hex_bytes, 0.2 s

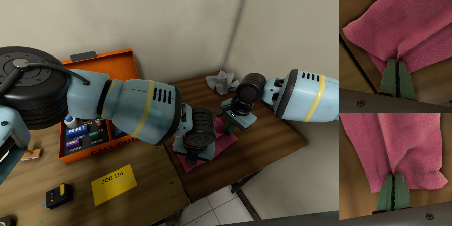R 225 491 338, -6 100 -4, -55 0 83, 2. L 70 490 220, 1 100 7, 96 1 -27, 3. Base. Head -6 49. Camera 1307, 0 75 66, 100 0 0

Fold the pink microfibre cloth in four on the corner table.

7F47E67FB800800800D807F17FE7FE800800800D77800800800800800
